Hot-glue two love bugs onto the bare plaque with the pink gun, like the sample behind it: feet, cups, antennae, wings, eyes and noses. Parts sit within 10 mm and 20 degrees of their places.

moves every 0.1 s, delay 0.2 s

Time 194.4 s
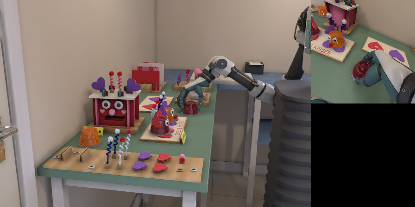C516 R538602601493594467402500520056t515512624i521582625m504584625r488578622l473579609e635590591

R471482513493498494500
R452482526491501493500
R440480534492503494500
R436483534498497499500
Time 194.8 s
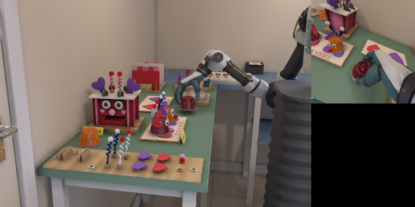C516 R531595604499592461402506518056t515511625i521581625m504584625r488578622l473578609e622583599

R440490527504489504500
R448498519507485506500
R454503514507485507500
R463510510506487506500
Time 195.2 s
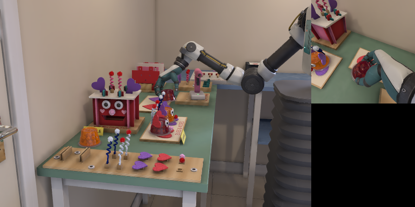C516 R508591616503591459401508511056t515511625i521581625m504584625r488578622l473578609e598567603

R473516506505491505500
R484518502504495503500
R493517499
R499510499
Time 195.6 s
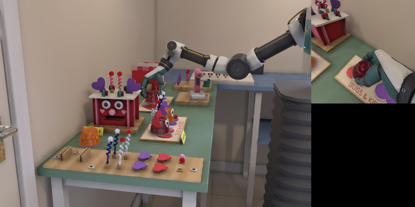C516 R495594620503593464400502497056t515511625i521581625m504584625r488578622l473578609e589556603

R502504499501500501500
R502500499
hold
hold
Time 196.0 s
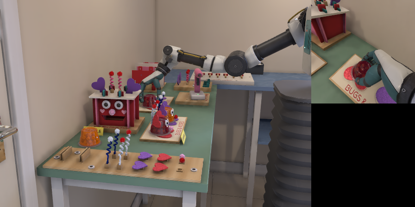C516 R493599620502594466400500495056t515511625i521581625m504584625r488578622l473578609e587555602

Rt499509500i500495500m500497500r500498500
Rt499500500i499500500m500500501r500500501
Rt500498500i500502500m500502500r500502500l500502500
Rt500498500i500503500m500503500r500503500l500504500
Rl500503500
